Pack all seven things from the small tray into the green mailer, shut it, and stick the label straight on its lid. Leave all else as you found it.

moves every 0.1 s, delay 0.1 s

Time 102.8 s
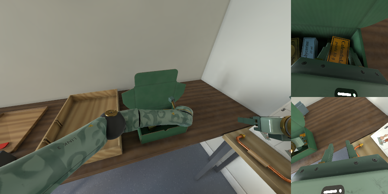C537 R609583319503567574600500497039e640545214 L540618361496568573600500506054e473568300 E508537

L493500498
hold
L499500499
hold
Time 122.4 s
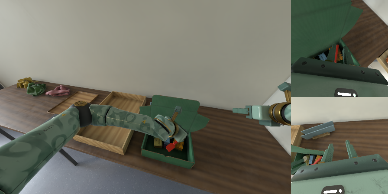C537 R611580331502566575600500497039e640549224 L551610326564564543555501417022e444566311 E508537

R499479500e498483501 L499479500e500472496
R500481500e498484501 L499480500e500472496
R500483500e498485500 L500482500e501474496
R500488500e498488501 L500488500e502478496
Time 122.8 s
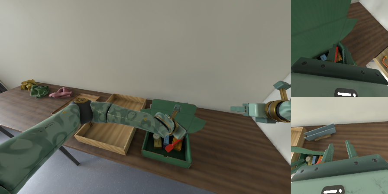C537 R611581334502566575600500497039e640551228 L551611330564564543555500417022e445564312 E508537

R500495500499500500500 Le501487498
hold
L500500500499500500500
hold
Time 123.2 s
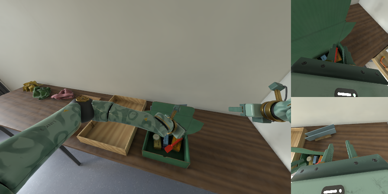C537 R612583336502567574600500497039e639553230 L552613332564564542555500417022e445563313 E508537

L500498499
R500501499500500501494 L500498499499498499511
R504516499496497504500 L500499499487487491500
R509534497491493507500 L500500499474473482500
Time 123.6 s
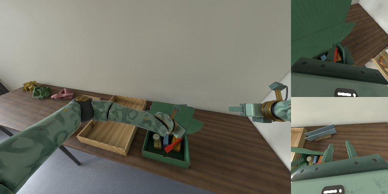C537 R612583336502567574600500497035e639553229 L552613332564564542556499417033e446563313 E508537

R510542497489490510500 L500500499466465477500
R508539497489492512500 L500500499464463477500
R504525498490509520500 L499500499464463477500
R501509499490529528500 L499500500464463476500
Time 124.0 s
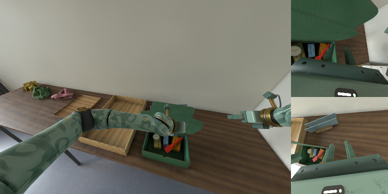C537 R615598335485576564599514507033e639555230 L552613331564565542577451459033e444575309 E508537

R500500499489541533500 L500500499464463476500
R499499499489543534500 L500500499465463476500
R500499499489544534500 L501500499464462476500
R500500499489544535500 L498499499465464478500
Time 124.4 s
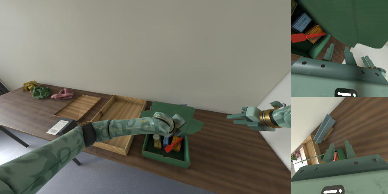C537 R616601335482577561575551458033e639556230 L552613331564565542557424531033e445588302 E508537

R500499500489544535500 L482493500474476487500
R500499500489544534500 L463485501484489497500
R499499500489544534500 L451481503489497503500
R499501499489542533500 L448480504489499505500
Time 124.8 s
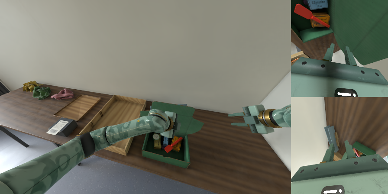C537 R616601335482577561504562422033e639556231 L544610332562568539523437574033e441594297 E508537

R499510499488525525500 L449481506489500506500
R497521499488505516500 L450482508489500506500e466477508
R493525501489493510500 L450485511487499507500e469476507
R489522502489490509500 L451487515486499507500
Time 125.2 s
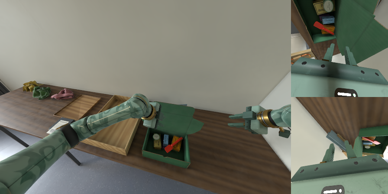C537 R615605334475580555455541421033e638558233 L523603334556577529526451583033e426586301 E508537

R483517503489490509500 L455491522485498508500
R478512504489491509500 L462496529485498509500
R474507505489491509500 L471502535485498510500
R470504505489491509500 L478506539485497510500
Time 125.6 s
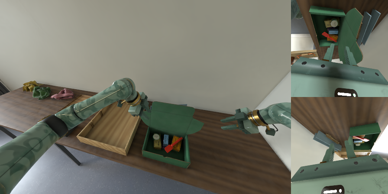C537 R609613336458582538462522410033e634563243 L505600343547588513527472592033e418575304 E508537

R468501506489491509500 L485511542486497510500
R467500506490491508500e483503533 L489513542487497510500
R477499504493494505500e488500523 L494509529491498507500
R490499502497497502500 L498503512
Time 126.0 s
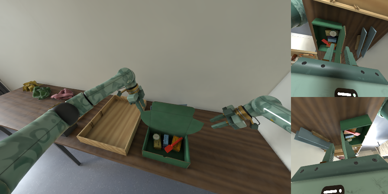C537 R595614338443580518473503404033e628566256 L498604360534594494526497597033e430566311 E508537

hold
R500498498
hold
hold
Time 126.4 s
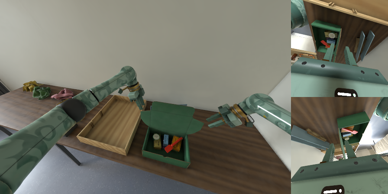C537 R593614339441579515476500403033e626566259 L497605363531595491525500597033e435564312 E508537

R500500500
R500501500 L500500499
hold
hold
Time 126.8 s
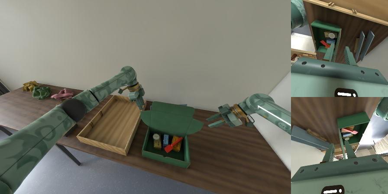C537 R593614339441579515476500403033e626566259 L497605363531595492525500597033e435564312 E508537

hold
R500499499
R496503500 L502506499
R487515504 L507522497
R480524506 L511534495500499500500
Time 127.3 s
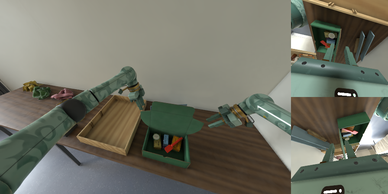C537 R593615339441579515476500403033e626567259 L498606363531595492525500597033e435565312 E508537

R479526506 L511536496
R484519504 L509527497
R491509501 L505513498
R498502500
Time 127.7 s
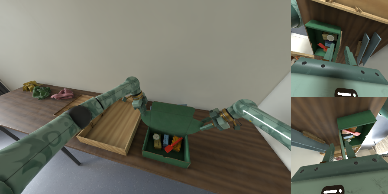C537 R585625341441579514476499403033e622572262 L502620361531595492524500597033e439572310 E508537

hold
hold
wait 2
R500499499 L499499499
hold
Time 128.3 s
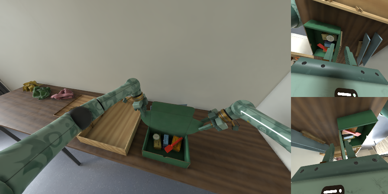C537 R584626342441579515476500403033e621572262 L502621361531595492524500597033e439572310 E508537

hold
L500499499
hold
R499499499500500500467 L500499499500500500467
hold
R500499500
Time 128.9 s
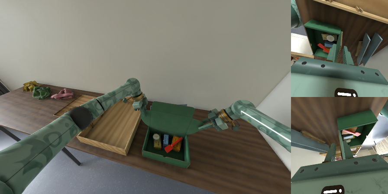C537 R584625341441579515476500403010e622572262 L502620361531595492524500597006e438572310 E508537

hold
R500499500
R499499497501506500500 L499500498500494500500
R497499493501514500500 L499500496500486500500
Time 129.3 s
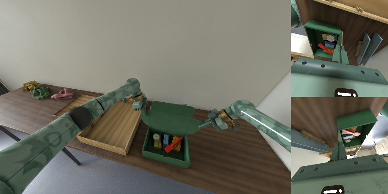C537 R584625341441579515475499403002e621572262 L502620361531595492524500597002e438572310 E508537

R496499490501518500500 L499500493500482500500
R495499489501519501500 L499500492500481500500
R494499490501519501500 L500500493500480500500
R493499490501519501500 L500500493500480500500
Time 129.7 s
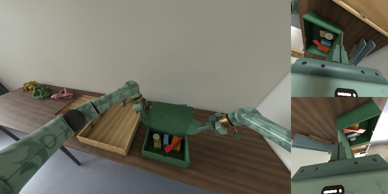C537 R583625338448580530451501413002e627572253 L502620359533594501498499600002e432574308 E508537

R493499491501519501500e510492483 L501500492500480500500
R492499491501519501500 L501500491500481500500
R491499491502519501500 L501501491501481500500
R490500491503519502500 L502501491501481500500
